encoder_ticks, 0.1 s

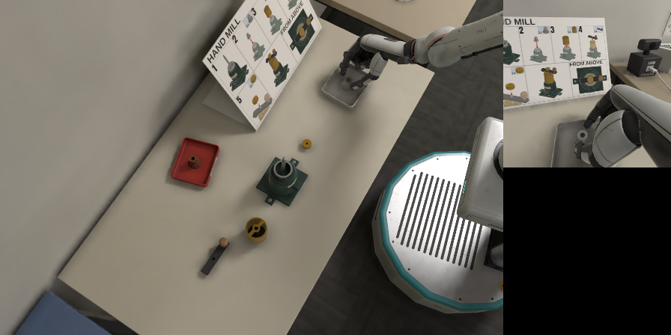R joints 26 13 138 128 29 -113, 581 -110 842, 36 43 -83, 78 -63 1, 17, tips 21 39 176, 21 94 178, 9 61 106, -14 57 94, -30 56 84. Torso joints 463. Camera 540 695 2119, 16 -32 -94, -93 -36 -3
2341,2199,3622,3500,2378,761,17,21,39,176,21,94,178,9,61,106,-14,57,94,-30,56,84,463

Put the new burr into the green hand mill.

2336,2207,3622,3520,2383,742,17,21,39,176,21,94,178,9,61,106,-14,57,94,-30,56,85,463
